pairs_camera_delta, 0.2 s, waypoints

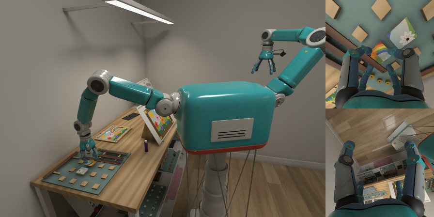R 650 -241 1110, 4 94 35, -99 7 -8, 126, tips 0 -73 123, 72 0 123, 0 72 123, -72 0 123. L -420 287 995, 4 94 34, -28 34 -90, 49, tips 0 31 123, 31 0 123, 0 -31 123, -31 0 123. Base. Camera 654, -4 -94 -35

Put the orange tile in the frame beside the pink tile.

R: position x=-1 y=+0 z=+0 index index_x=+0 index_y=+0 index_z=+0 ring ring_x=+0 ring_y=+0 ring_z=+0 | L: position x=-2 y=+17 z=+6 rotation rx=+0.0 ry=+0.5 rz=+0.2 grip=-1 thumb thumb_x=+0 thumb_y=+0 thumb_z=+0 index index_x=+0 index_y=+0 index_z=+0 middle middle_x=+0 middle_y=+0 middle_z=+0 ring ring_x=+0 ring_y=+0 ring_z=+0 | base forward=+0 left=+0 turn_left=+0.0
